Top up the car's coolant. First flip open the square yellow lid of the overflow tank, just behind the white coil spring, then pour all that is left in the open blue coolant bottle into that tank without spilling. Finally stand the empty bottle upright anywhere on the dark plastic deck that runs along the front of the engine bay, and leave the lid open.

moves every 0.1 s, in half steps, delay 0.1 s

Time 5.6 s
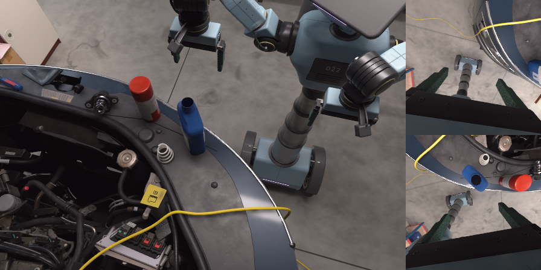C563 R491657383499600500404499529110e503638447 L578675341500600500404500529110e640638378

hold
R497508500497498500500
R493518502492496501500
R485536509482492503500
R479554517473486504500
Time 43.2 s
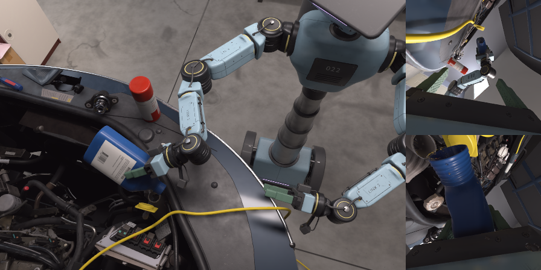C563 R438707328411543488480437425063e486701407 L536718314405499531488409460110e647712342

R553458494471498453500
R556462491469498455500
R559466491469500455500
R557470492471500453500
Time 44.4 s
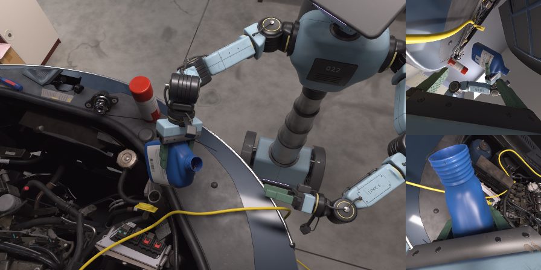C563 R473690325484578439417456466063e484700411 L536718314405499531488409460110e647712342

R528534513471502453500
R519548518475502454500
R507552521477502461500
R499554520482504468500
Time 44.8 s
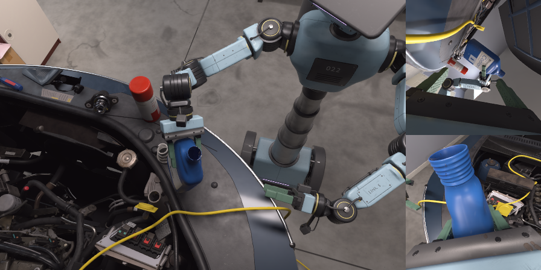C563 R480697327509564424406481473063e479715421 L536718314405499531488409460110e647711342

R495548519488504477500
R493542518491502482500
R493530512494500488500
R494520508496500492500
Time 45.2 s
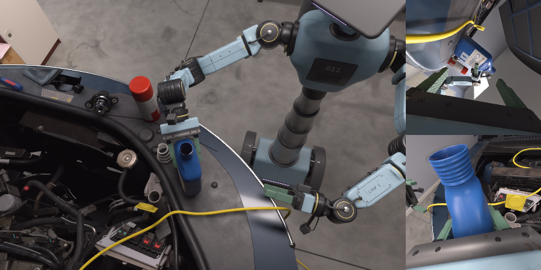C563 R480707332518553417403497477063e478727433 L536718314405499531488409460110e647711342

R497510503
hold
hold
R500500500
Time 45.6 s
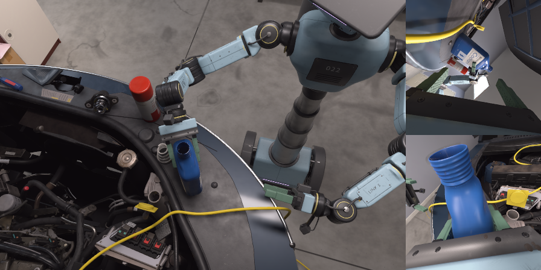C563 R479710333520551416403500477063e478729436 L536718314405499531488409460110e647711342

R500504500
R500510500
R500512500
R500512500
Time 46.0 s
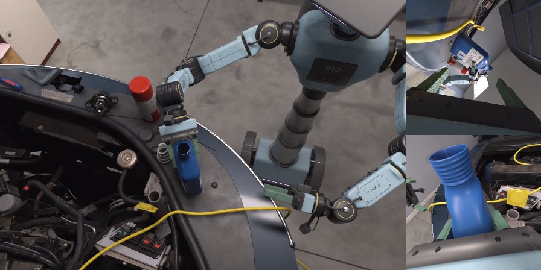C563 R479711333520551416403500477063e478729437 L536718314405499531488409460110e647711342

R500500500
hold
hold
hold
